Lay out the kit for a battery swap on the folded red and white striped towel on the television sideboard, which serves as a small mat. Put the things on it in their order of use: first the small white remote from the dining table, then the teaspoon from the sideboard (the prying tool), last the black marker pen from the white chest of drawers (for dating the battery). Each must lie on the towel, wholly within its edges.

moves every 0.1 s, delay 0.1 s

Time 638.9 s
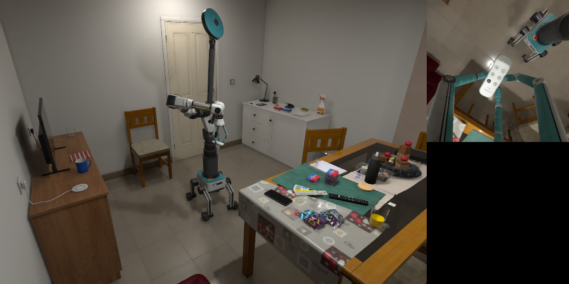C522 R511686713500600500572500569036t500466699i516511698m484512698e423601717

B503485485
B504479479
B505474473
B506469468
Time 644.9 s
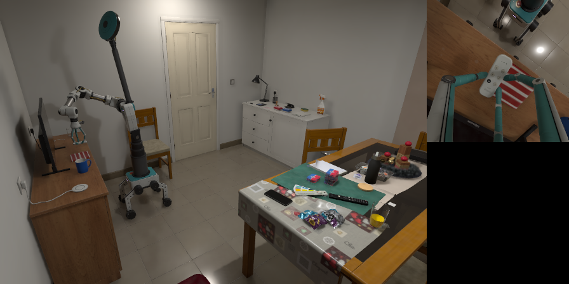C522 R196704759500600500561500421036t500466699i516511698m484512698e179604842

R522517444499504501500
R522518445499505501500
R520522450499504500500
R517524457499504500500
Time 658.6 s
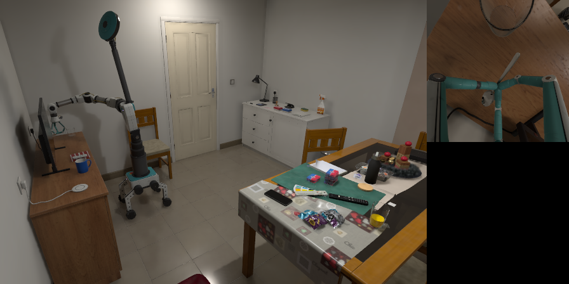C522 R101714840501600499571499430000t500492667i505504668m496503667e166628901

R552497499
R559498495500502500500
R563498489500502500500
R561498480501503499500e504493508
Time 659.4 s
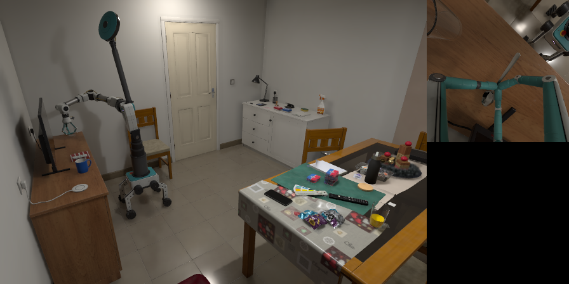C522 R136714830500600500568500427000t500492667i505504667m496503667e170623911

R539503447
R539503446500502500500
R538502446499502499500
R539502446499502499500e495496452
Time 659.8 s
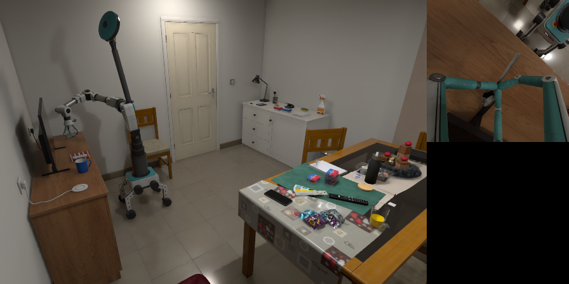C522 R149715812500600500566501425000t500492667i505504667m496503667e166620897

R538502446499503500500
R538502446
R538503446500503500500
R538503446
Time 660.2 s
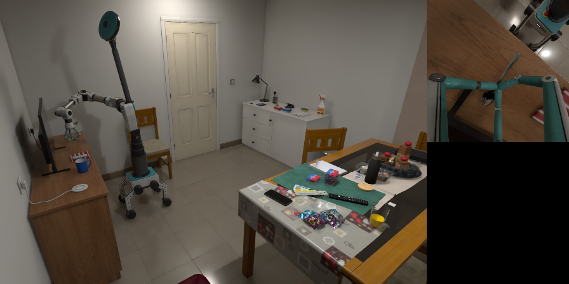C522 R162716794500600500563500423000t500492667i505504667m496503667e165618879

R539503446500502500500
R538502446499502500500
R539502446499503500500
R538503446e515503447
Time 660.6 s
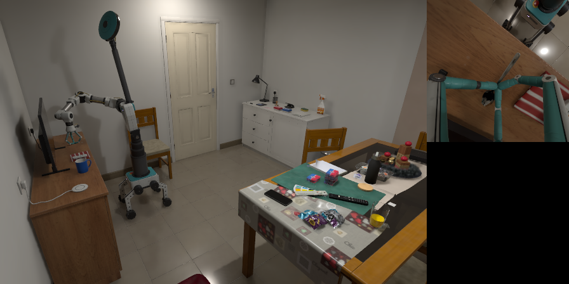C522 R175717775500600501561501421000t500492667i505504667m496503667e167619860

R538502446500502500500
R538503447500502501500
R538504447499503500500
R535509451
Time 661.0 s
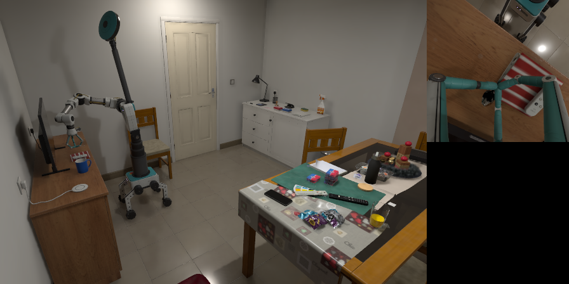C522 R187719756500600501559501419000t500492667i505504667m496503667e173620840

R531513458499502500500
R521517471
R512519485
R505517495
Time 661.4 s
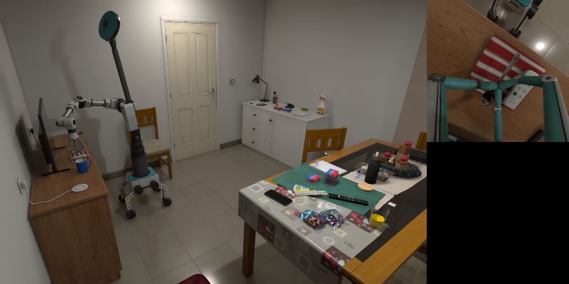C522 R198723741501600501557500418000t500492667i505504667m496503667e181625825

R502514499
hold
R501503500
hold
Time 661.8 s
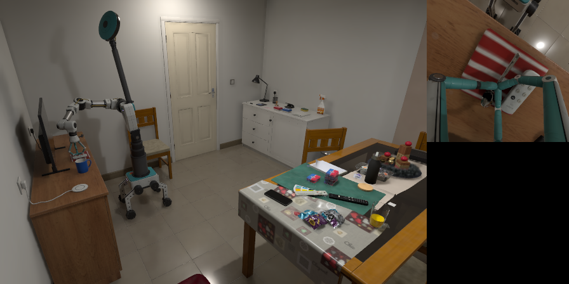C522 R199728740500600500557500418000t500492666i505504667m496503667e181628823

hold
Rt500503499i497498498m503498498
Rt500498500i502500499m498501499
Rt500493501i507503500m492504501
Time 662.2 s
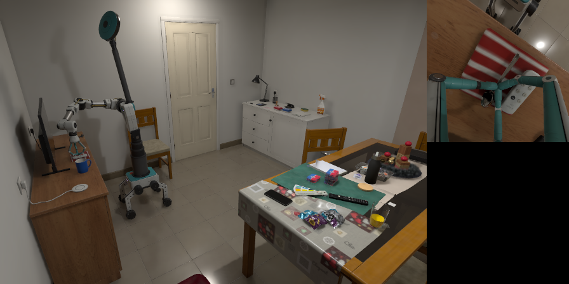C522 R199728740500600500557500418000t500492666i505504667m496503667e181628823

Rt500491501i509504500m490505501
Rt500492502i508504501
Rt500497500i503502500
hold
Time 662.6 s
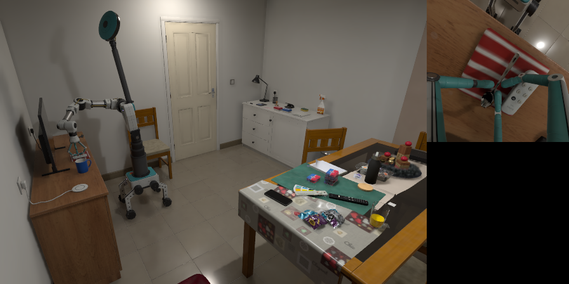C522 R199729740500600500557500418019t500484667i514508667m487508667e181628823

hold
R501496500
R501491500
R501482500
R501473499
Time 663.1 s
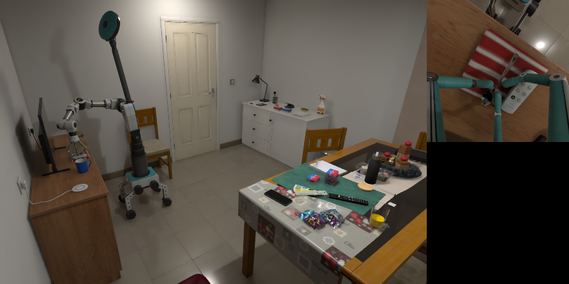C522 R199727740500600500557500418020t500483667i514508667m486508668e181627823

R500464505
R497455515
R492454529
R488459543
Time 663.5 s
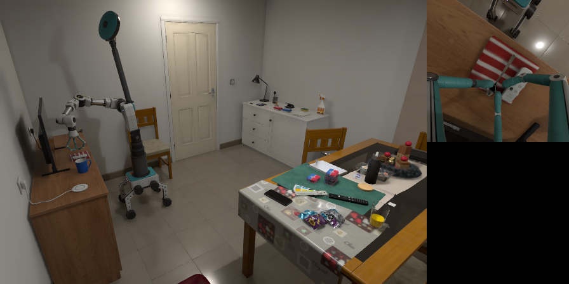C522 R198715743500600500557500418020t500483667i514508667m486508668e181621827

R486468552
R484473557501499500500
R484476559501497500500
R483477559501493500500
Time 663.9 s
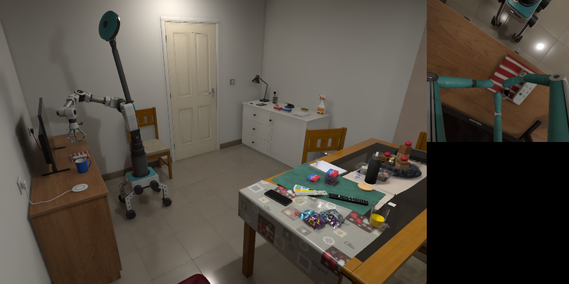C522 R192704760500600499558500418020t500483667i514508667m486508668e174612844

R484478559501490500500e489489558
R484478558501489500500
R484478558501489500500
R484478558501488500500
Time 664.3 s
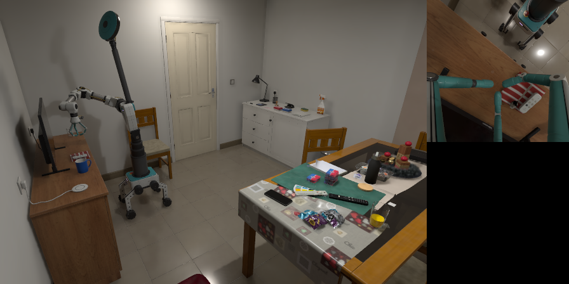C522 R186696781500600499566500425020t500483667i514508667m486508668e170608865

R483478558501488500500
R484478559501488500500
R484478556501489500500
R486479552501490500500e508503555
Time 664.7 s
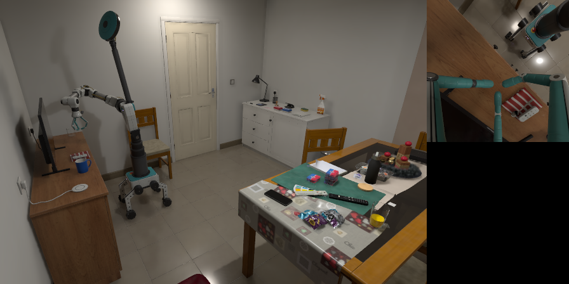C522 R180689801500600499576500435020t500483667i514508667m486508668e169607887

R488482544501491500500
R491486536501493500500
R494490524501495500500
R497495513
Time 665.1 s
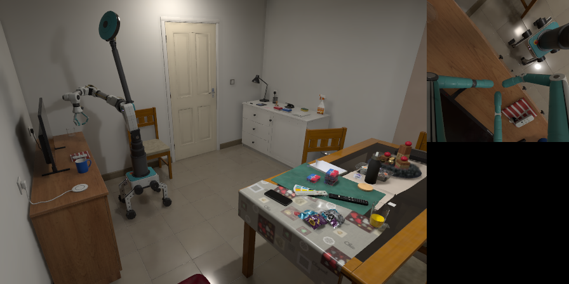C522 R175683816500600499582500443020t500483667i514508667m486508668e172609904

hold
hold
hold
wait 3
R501499499
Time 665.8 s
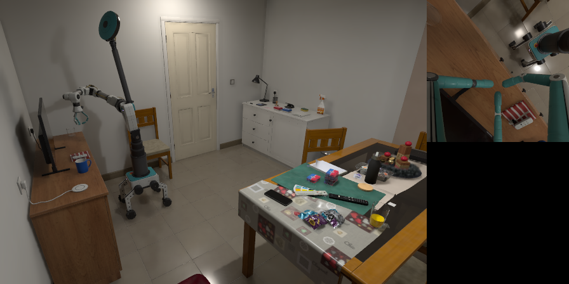C522 R175683819500600500583500445020t500483667i514508667m486508668e173609907

hold
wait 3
B499502502
B496505506
B494508511
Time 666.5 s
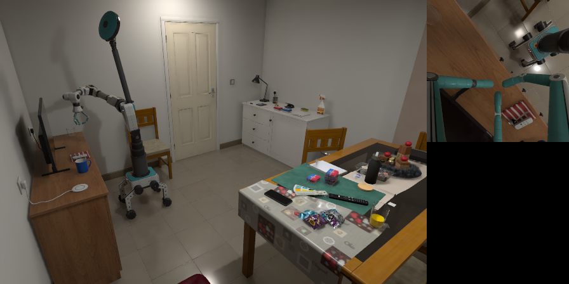C522 R175683818500600500584500445020t500483667i514508667m486508668e173609907

B491512515
B488515519
B486518524
B484520528
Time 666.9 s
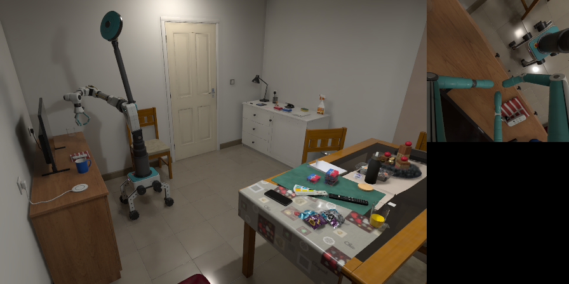C522 R183683809500600500586500449020t500483667i514508667m486508668e176609899

B481523532
B478526537
R502498500500500501500 B476530541
B473532544
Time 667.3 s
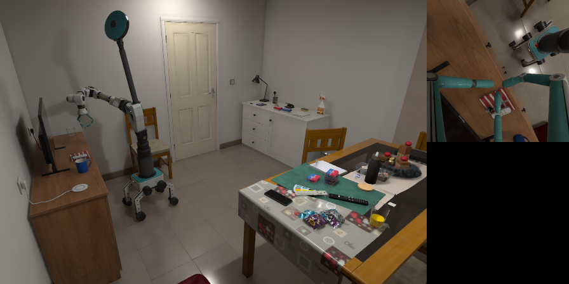C522 R200683794500600500591500458020t500483667i514508667m486508668e183609883

B471535547
B469537551
B467539555
B464541558
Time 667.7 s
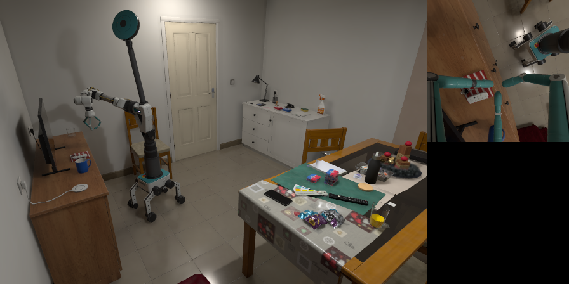C522 R228683774499600500596501472020t500483667i514508667m486508668e198609860

B462544561
B461546564
B459547567
B457549569
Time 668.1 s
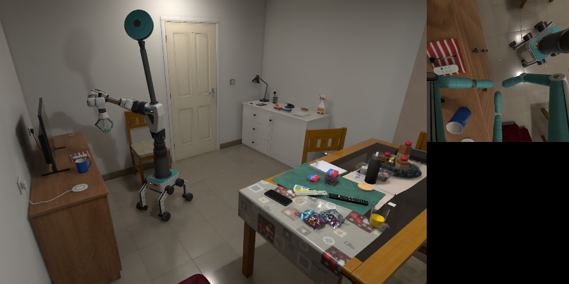C522 R267683756499600500600501491020t500483667i514508667m486508668e220609835

B456550571
B455552573
B453553575
B452554577
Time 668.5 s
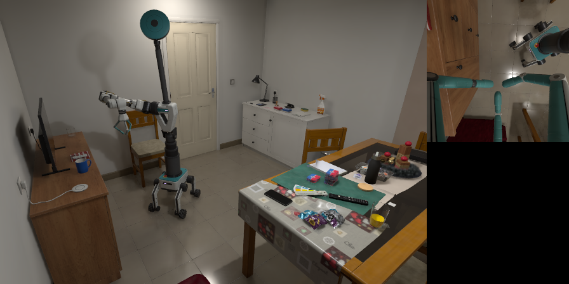C522 R315683744499600500599501513020t500483667i514508667m486508668e252609812

B452555578
B451556579
B450556579
B450556580
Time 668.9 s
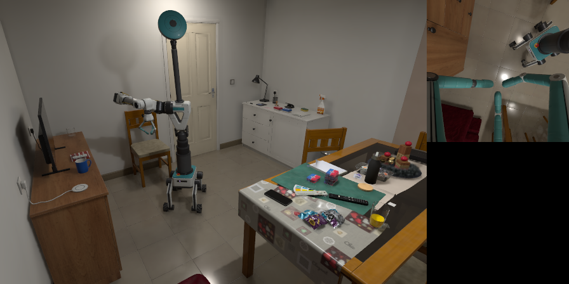C522 R370683743499600500593501536020t500483667i514508667m486508668e291609794

B450556581
B449557581
B449557580
B450556580
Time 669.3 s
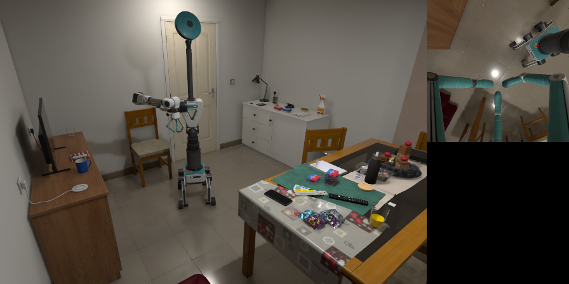C522 R424683756500600500582501557020t500483667i514508667m486508668e335609787

B450555580
B451555579
B452555577
B453554575
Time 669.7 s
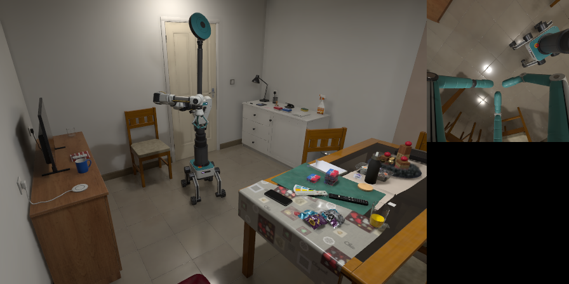C522 R473683781500600500566501575020t500483667i514508667m486508668e379609790

B454552574
B455551573
B456550571
B458548568
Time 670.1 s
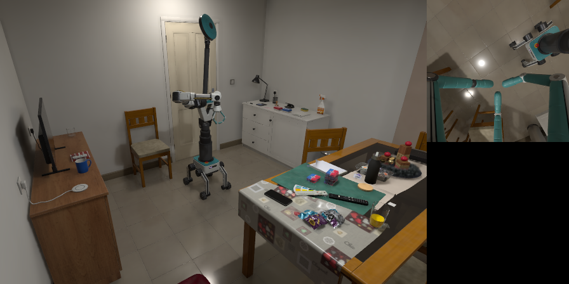C522 R512683815500600499547501588020t500483667i514508667m486508668e419609802

B460546565
B461545563
B463543560
B465541556
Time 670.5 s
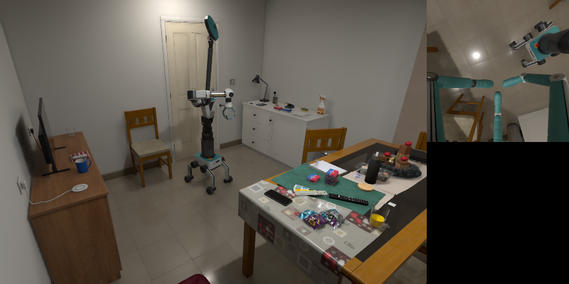C522 R539683850500600499529501596020t500483667i514508667m486508668e451609821

B468538553
B470536550
B472533547
B474531543
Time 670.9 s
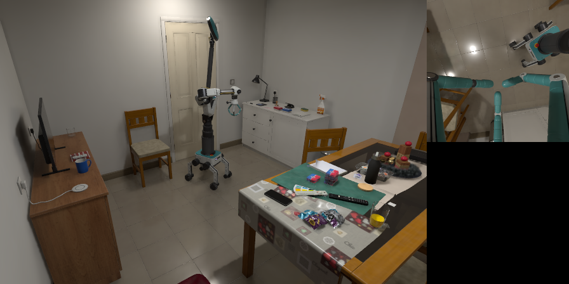C522 R555683883500600499514501599020t500483667i514508667m486508668e474609840

B477528539
B479525534
B482522530
B484519527
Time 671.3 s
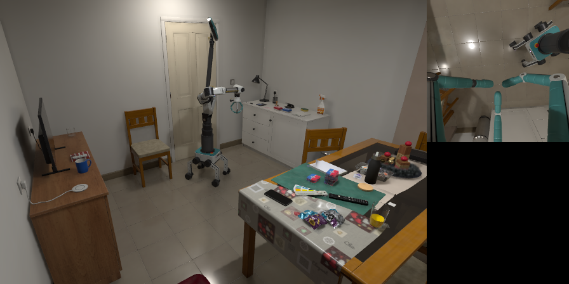C522 R564683907500600499502501600020t500483667i514508667m486508668e488609856

B487516523
B490513518
B492510513
B495507509
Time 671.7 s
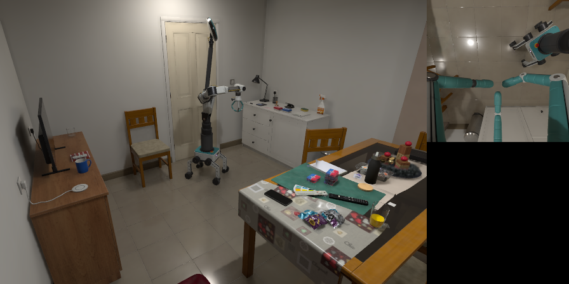C522 R567683921500600499496501600020t500483667i514508667m486508668e496609867

R499499501 B497504504
B501503503
B505506509
B509512517
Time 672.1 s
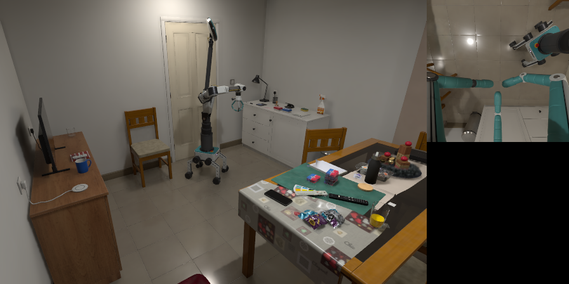C522 R569683925501600500494500600020t500483667i514508667m486508668e498609870

B513520526
B517527535
B521533543
B525538550
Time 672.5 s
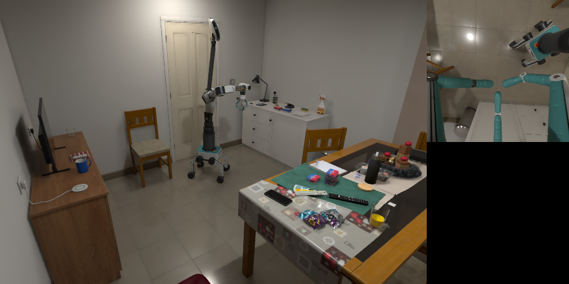C522 R585683940500600500485500599020t500483667i514508667m486508668e517609878

B528543556
B530547562
B532552568
B534555573
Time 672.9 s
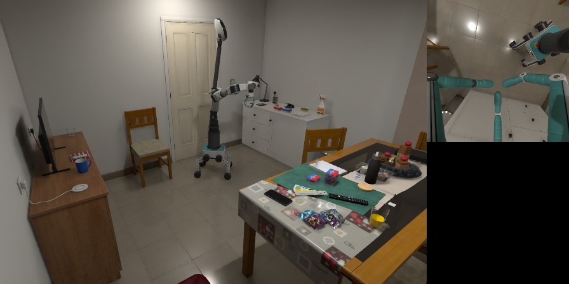C522 R613683975500600500468500595020t500483667i514508667m486508668e556609901

B535558576
B536560578
B537561579
B537561579
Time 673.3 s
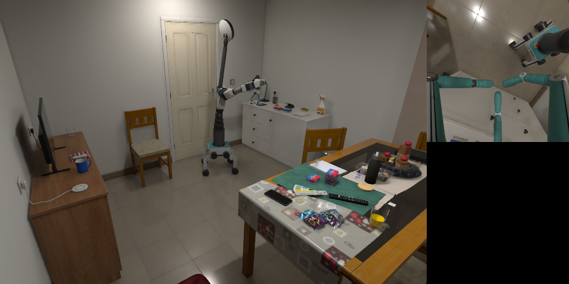C522 R640683999500600500447501585020t500483667i514508667m486508668e600608940

B537560579
B536559577
B535557574
B533554571
